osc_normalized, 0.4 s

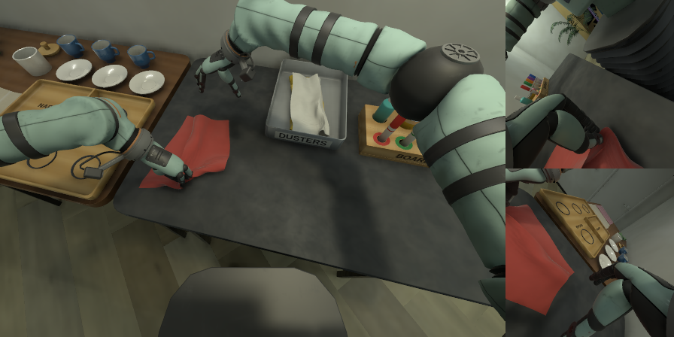R 607 88 102, 9 -2 -100, 23 97 0, 81, tips 13 -11 103, 18 88 105, 4 89 106. L 388 171 29, 5 -2 -100, 25 97 -1, 0, tips 12 -28 104, 14 -41 105, 3 -38 105. Base. Head 0 49. Camera 182 2 468, 48 0 -88, 0 -100 0

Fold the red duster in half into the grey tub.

[-0.004, 0.009, 0.001, 0.000, 0.000, 0.000, -1.00, 0.000, 0.000, 0.000, 0.000, 0.000, 0.000, 0.000, 0.000, 0.000, -0.008, -0.002, 0.001, -0.004, 0.010, -0.011, 1.00, 0.000, 0.000, 0.000, 0.000, 0.000, 0.000, 0.000, 0.000, 0.000, 0.000, 0.000, 0.000, 0.000, 0.000]
